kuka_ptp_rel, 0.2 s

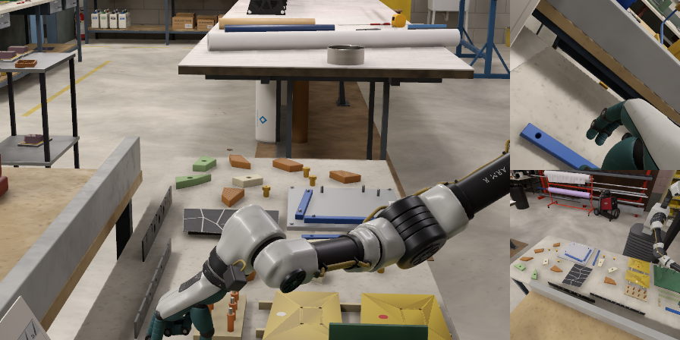R joints 40 49 55 11 -75 51, 458 -731 866, 0 0 -100, 25 -97 0, 32, tips 15 24 125, 24 70 125, 7 71 126, -10 40 66, -21 39 59. Torso joints 283. Base. Camera 1499 -293 1473, -92 -29 -27, -30 95 1

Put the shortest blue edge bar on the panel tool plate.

PTP_REL {A1 -0.10, A2 0.04, A3 0.14, A4 0.06, A5 -0.06, A6 0.06}
GRIP(31.4)
SET_base({forward 8.1, left 2.0, turn_left 0.38})
